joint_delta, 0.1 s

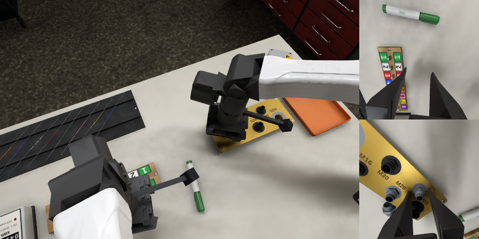R joints 39 43 64 73 90 -10, 383 -49 38, 0 0 -100, -75 66 0, 36. L joints 2 3 106 71 90 72, 331 246 101, 0 -1 -100, -94 34 0, 51. Camera 241 217 612, 42 -23 -88, -52 -85 -3

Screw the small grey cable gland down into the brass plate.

R521486531484500282500
